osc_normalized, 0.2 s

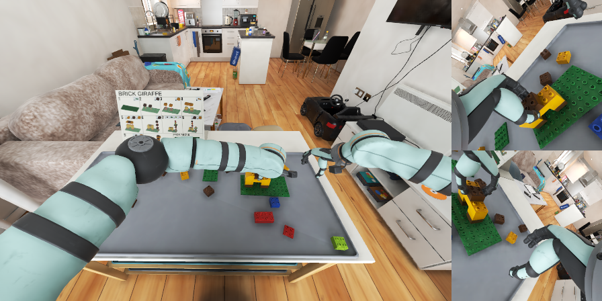R 548 -313 125, -1 1 -100, 96 29 -1, 55, tips 13 6 105, 18 73 106, 3 74 105. L 555 -129 88, 0 1 -100, -100 5 0, 33, tips 12 -18 104, 14 -63 105, 3 -63 105. Base. Head 0 31. Camera 190 -3 552, 73 0 -68, 0 -100 0

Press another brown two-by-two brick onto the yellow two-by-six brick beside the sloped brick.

[0.234, 0.123, -0.100, -0.004, 0.001, 0.153, -0.36, 0.000, 0.000, 0.000, 0.000, 0.000, 0.000, 0.000, 0.000, 0.000, 0.007, 0.037, 0.115, 0.001, 0.000, -0.007, -0.42, 0.000, 0.053, 0.000, 0.010, -0.047, 0.001, 0.000, -0.045, 0.000, 0.000, 0.000, 0.000, 0.000, 0.000]
